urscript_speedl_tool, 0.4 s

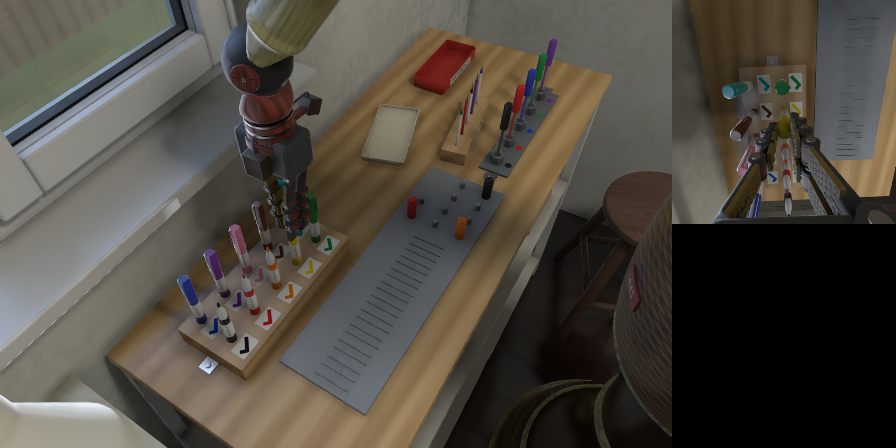R -108 613 542, 0 100 0, 83 0 -55, 16. Camera 755, -4 76 65, 100 6 0

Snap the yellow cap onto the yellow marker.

speedl(in_tool([0.001, 0.000, -0.001, 0.00, 0.00, 0.00]), a=5)
rq_move(203)
